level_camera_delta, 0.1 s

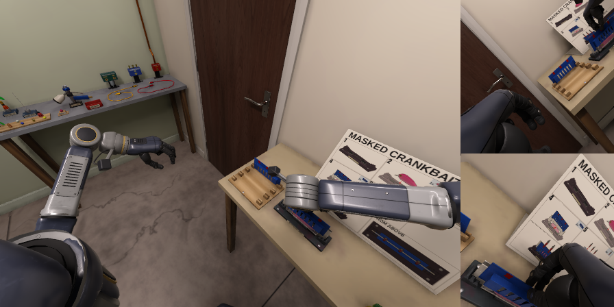R 251 510 296, 9 100 0, 80 -7 59, 0, tips 15 40 124, 24 52 125, 6 53 125, -10 43 56, -22 42 51. L -233 452 443, 31 94 14, -85 34 -40, 30, tips 15 -24 124, 24 -69 125, 6 -70 125, -10 -40 66, -21 -39 60. Base. Camera 614, 0 67 74, 100 0 0

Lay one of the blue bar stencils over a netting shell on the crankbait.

R501508500501499501500t501508497i499495498m500497498r500500500l500500500 L500500500t500500500i500500500m500500500r500500500l501500500 B500500500
